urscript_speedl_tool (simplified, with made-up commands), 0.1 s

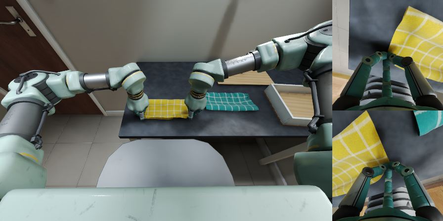R 128 496 334, 3 100 4, 56 2 -83, 1, tips 0 -4 147, 7 3 148, -10 8 148. L -122 495 329, -3 100 4, 63 -1 78, 0, tips 0 4 147, 6 -4 148, -7 -8 148. Base. Camera 1279, 0 81 58, 100 0 0

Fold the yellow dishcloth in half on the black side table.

right: speedl(in_tool([0.000, 0.000, 0.000, 0.00, 0.00, 0.00]), a=5)
right: rq_move(255)
right: set_thumb([0.000, -0.074, 0.025])
right: set_index([0.070, 0.037, 0.037])
right: set_middle([-0.065, 0.030, 0.037])
left: speedl(in_tool([0.000, 0.000, 0.000, 0.00, 0.00, 0.00]), a=5)
left: rq_move(255)
left: set_thumb([0.000, 0.072, 0.035])
left: set_index([0.073, -0.040, 0.046])
left: set_middle([-0.068, -0.038, 0.044])
set_base([0.000, 0.000, 0.00])
